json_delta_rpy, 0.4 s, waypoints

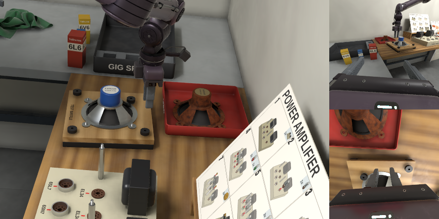R 503 -281 90, 0 0 -100, -60 -80 0, 31. L 408 350 162, 38 -91 -15, -93 -37 -8, 110. Base. Camera -425 -1094 840, 66 53 -53, 67 -73 10

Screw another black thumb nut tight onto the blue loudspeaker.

{"right": {"position": {"x": -29.2, "y": -26.8, "z": -2.9}, "rotation": {"roll": 0.0, "pitch": 0.1, "yaw": 51.6}}, "left": {"position": {"x": 0.1, "y": -0.7, "z": 0.1}, "rotation": {"roll": 0.1, "pitch": -0.1, "yaw": 0.0}}, "base": {"forward": 0.2, "left": 0.2, "turn_left": 0.0}}
